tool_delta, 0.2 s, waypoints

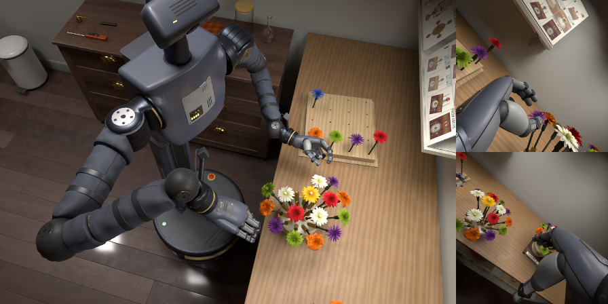R 1 836 318, 0 100 -1, 98 0 -20, 96, tips 15 -12 123, 21 106 124, 4 106 125, -13 107 122, -28 104 102. L 331 1064 635, 31 -1 -95, -95 -4 -31, 28, tips 15 -25 124, 24 -68 125, 7 -68 125, -10 -41 66, -21 -40 59. Base. Camera 2076, -1 84 54, 100 1 0

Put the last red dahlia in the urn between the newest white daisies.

R500500500500500500500t500500500 L518440488496501514499t500500500i500500500m500500500r500500500l500500499
